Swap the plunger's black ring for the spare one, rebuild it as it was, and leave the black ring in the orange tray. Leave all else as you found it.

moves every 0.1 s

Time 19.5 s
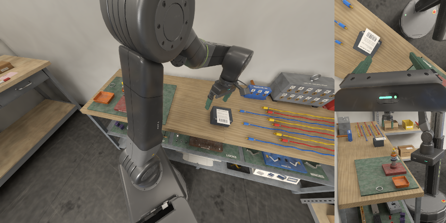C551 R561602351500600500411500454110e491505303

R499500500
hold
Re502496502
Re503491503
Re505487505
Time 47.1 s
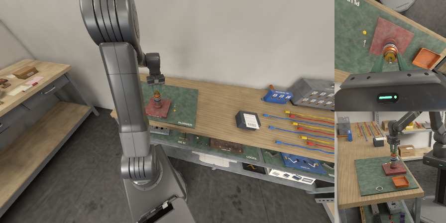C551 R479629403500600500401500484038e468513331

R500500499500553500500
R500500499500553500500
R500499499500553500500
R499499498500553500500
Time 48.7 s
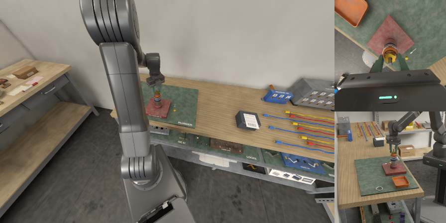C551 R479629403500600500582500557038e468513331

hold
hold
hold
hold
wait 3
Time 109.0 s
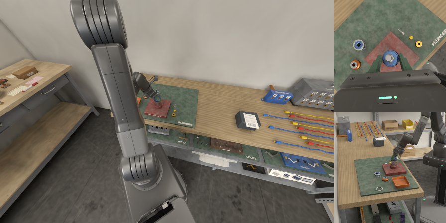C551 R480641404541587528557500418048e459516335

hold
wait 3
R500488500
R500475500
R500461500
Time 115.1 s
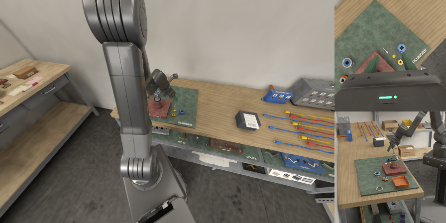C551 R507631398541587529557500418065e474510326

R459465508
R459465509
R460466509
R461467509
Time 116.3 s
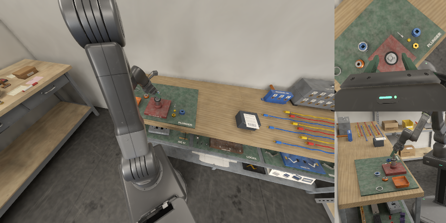C551 R480633404541587528557500418065e460512328

hold
hold
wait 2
R501499499
hold
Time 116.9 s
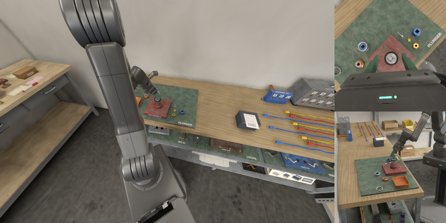C551 R480633404541587528557500418065e460512329

hold
hold
R501506498
R501513498
R501519499
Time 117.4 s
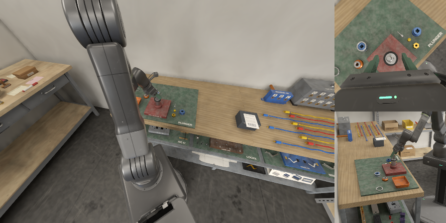C551 R480636404541587528557500418065e460513331

R500521499
R500516499
R500509499
R500504498
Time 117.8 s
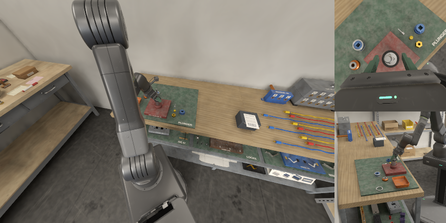C551 R481643404541587528557500418065e459516336

hold
hold
R500499500500500500481
hold
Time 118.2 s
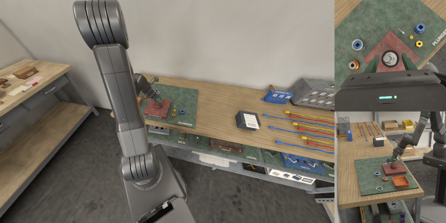C551 R481643404541587528557500418065e459517337

hold
hold
hold
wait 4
R500489498
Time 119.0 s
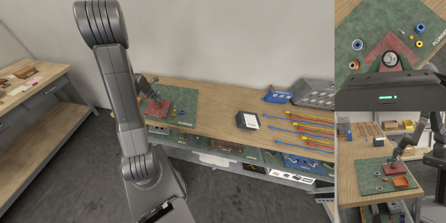C551 R481643404541587528557500418051e459517337

R500476498
R500463499
R500454499
R500449499
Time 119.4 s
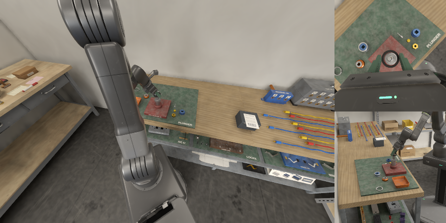C551 R481631404541587528557500418051e461511325

R499451499
R496460500
R492473502
R482494505
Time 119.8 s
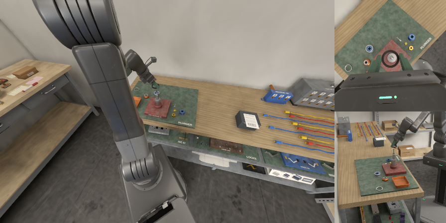C551 R479612404541587528557500418051e463506314

R471514507
R464525509
R462529510
R462530510
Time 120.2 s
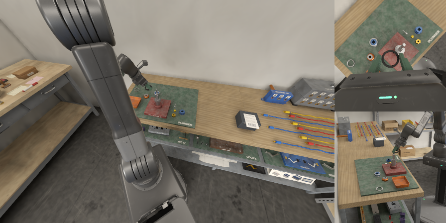C551 R466619407541587528557500418051e455511323

R462530509
R462529509
R462529509
R462530509
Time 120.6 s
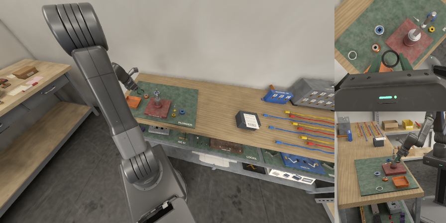C551 R447634412542587528557500418051e443519334

R462530509
R463530509
R464529508
R471523506
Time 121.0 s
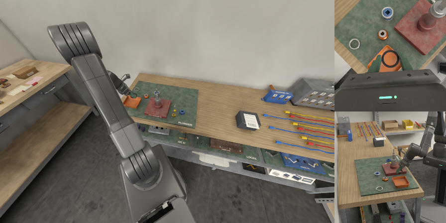C551 R433646416542587528557500418051e431530343

R480516504
R491508502
hold
hold
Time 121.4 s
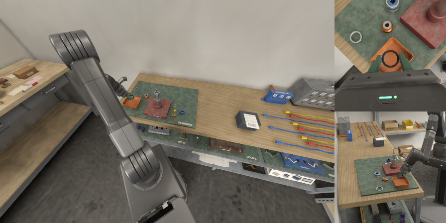C551 R425652418541587528557500418051e427534345

hold
R499511498
R498523498
R499529499
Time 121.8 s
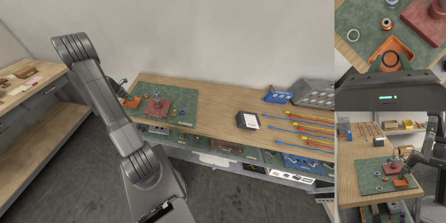C551 R425657418541587528557500418051e425537347

R500529499
R501521499
R501511499
hold
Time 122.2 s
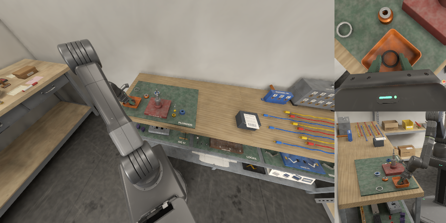C551 R425667418541587528557500418051e422542351

R501500499
hold
hold
R500500499500500500511
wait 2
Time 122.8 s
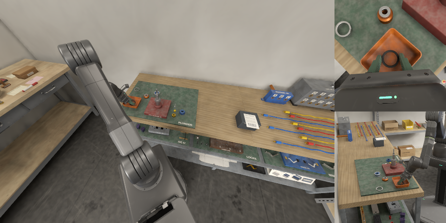C551 R425667417541587528557500418059e422543352

hold
hold
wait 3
R501489501500500500503
R501479505
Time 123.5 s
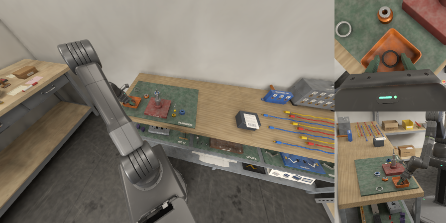C551 R425667417541587528557500418062e423542351

R501473516
R501473529
R502478539
R502485544
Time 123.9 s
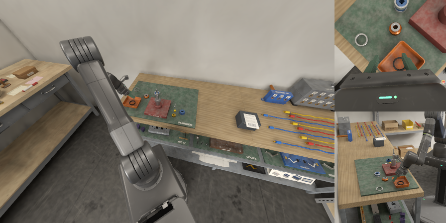C551 R425656427541587528557500418065e426540352

R502496546
R502505546
R502510546501500500500
R501511544
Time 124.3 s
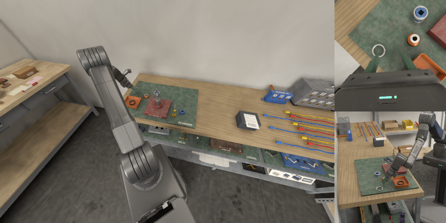C551 R425656450541587528557500418065e427553363

R502509535
R501506524
R501502512
hold
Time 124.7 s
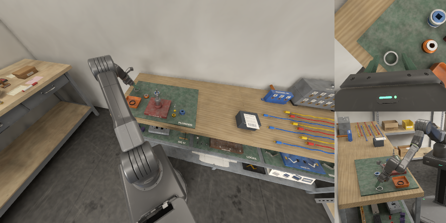C551 R426659462541587528557500418065e427563369

hold
hold
R500505498
R501512498
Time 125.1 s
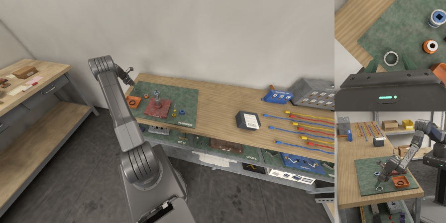C551 R426660462541587528557500418065e427563369

R501516498
R501516499
R500513499
R500509499
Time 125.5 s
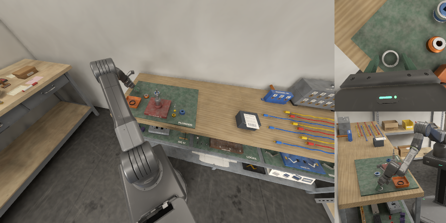C551 R426667461541587528557500418065e426567371

hold
hold
R501499499500500500482
hold
R500499499
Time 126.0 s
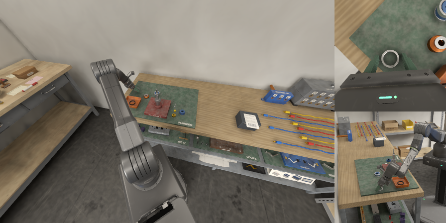C551 R426668461541587528557500418065e426568371

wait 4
R501499499500500500496
hold
hold
hold
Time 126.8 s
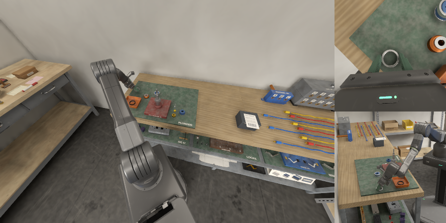C551 R426668461541587528557500418050e426568371

R501489498
R504478495
R513470485
R522467476
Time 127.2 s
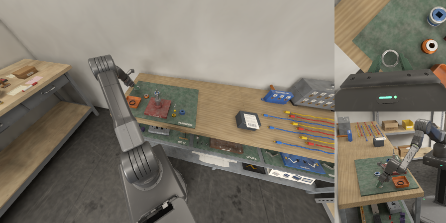C551 R429661458541587528557500418050e428560368

R527467471
R528469469
R528471469
R529471469
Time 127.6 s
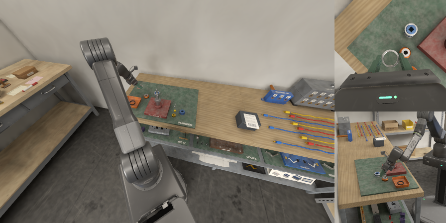C551 R441647446541587529557500418050e436541358

R529471469
R528470470
R528470469
R528471469
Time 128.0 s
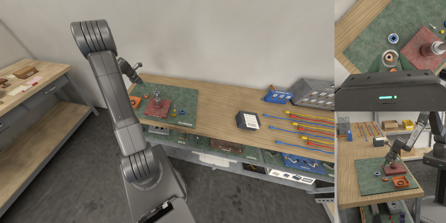C551 R452636434541587529557500418050e445526346

R528471469
R528471469
R528471469
R529472469
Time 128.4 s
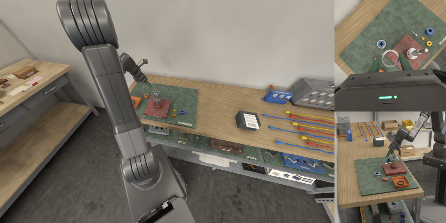C551 R466622420541587529557500418050e454515332

R530476467
R531483466
R526491472
R518496480
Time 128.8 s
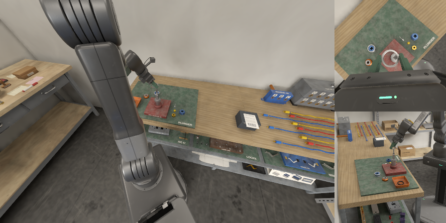C551 R478614406541587528557500418050e462508318

R509499489
hold
hold
hold
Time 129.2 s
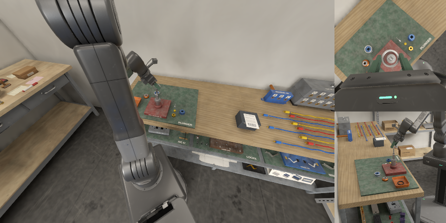C551 R481614404541587528557500418050e463507316

R500508499
R499519499
R499531499
R500540499
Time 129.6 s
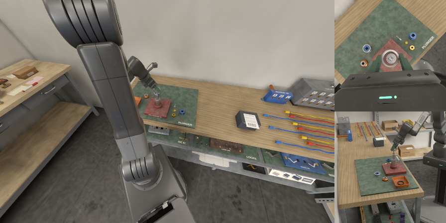C551 R480622404541587528557500418050e461509321

R500544499
R500541499
R500531499
R500519499
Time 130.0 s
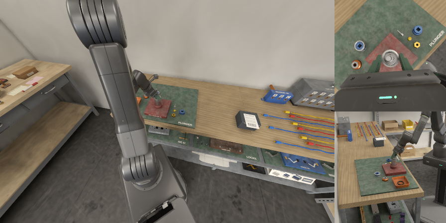C551 R481640403541587528557499418050e459515334

R500511499
R500506498
R500503498
hold
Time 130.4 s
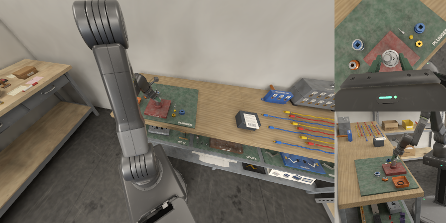C551 R480643404541587528557500418051e459517337

R500499499
hold
R500499499500500500514
hold
hold
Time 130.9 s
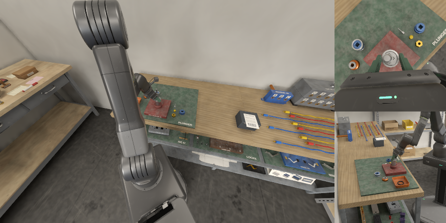C551 R480643404541587528557500418050e459517337

hold
hold
hold
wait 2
R500488499
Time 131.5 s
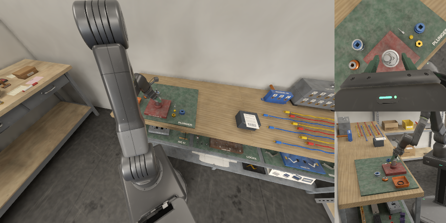C551 R480643404541587528557500418064e459517337

R500475499500500500497
R500461499
R500452499
R501449498
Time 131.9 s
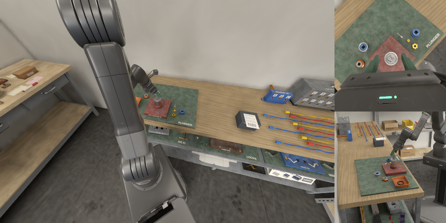C551 R480631404541587528557500418063e461510325

R503454498
R512472497
R522492495
R532511492
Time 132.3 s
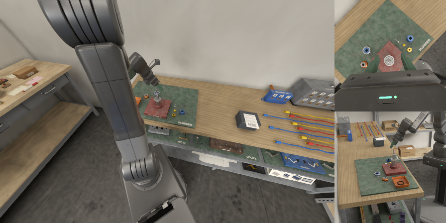C551 R486615402541587528557500418061e465507315

R539524490
R542530489
R542530489
R541529489
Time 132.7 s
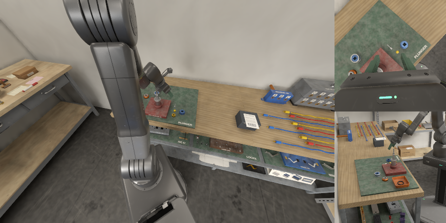C551 R503627398541587528557500418061e470509322

R541529489
R542529489
R540529490
R533534492
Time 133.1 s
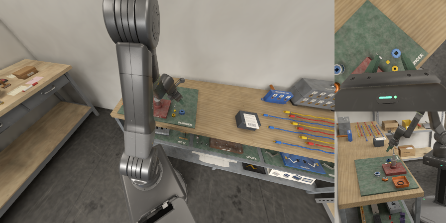C551 R522640394541587528557500418061e482513331

R523539494
R512536496
R503528498
R499515499
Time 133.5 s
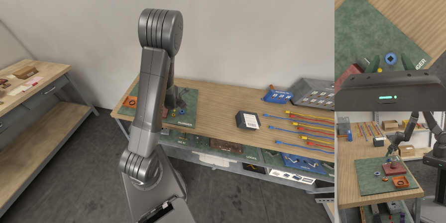C551 R528656392541587528556499417061e495522342

hold
hold
hold
hold
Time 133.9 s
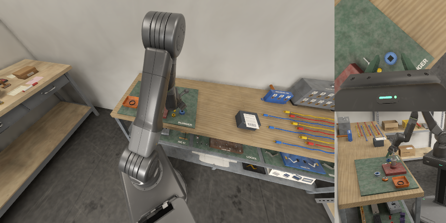C551 R528657392541587528557500418061e496523342

R500507499
R500514499
R500520500
R499521500
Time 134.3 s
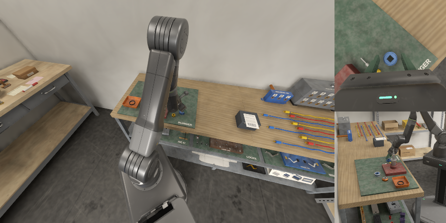C551 R528663392541587528557500418061e500526346

R499517499
R499510499
R499504499
hold
